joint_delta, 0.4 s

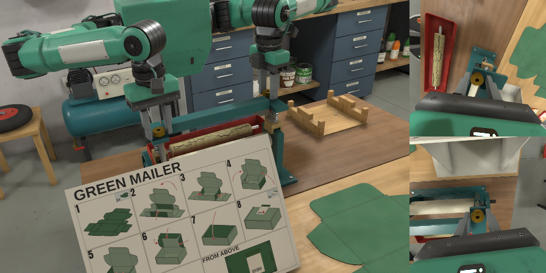R joints 99 32 -87 78 -85 99 -141, 688 -198 1042, 0 0 -100, 13 -99 0, 38. L joints 105 30 -95 90 103 -93 157, 624 127 1042, 0 0 -100, 99 13 0, 38. Torso joints 580. Base. Camera 1369 -317 1420, -82 28 -51, 36 93 -8

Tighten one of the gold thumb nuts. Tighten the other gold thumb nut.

R500501500501500500502500 L500500500500500499498500 B500500500
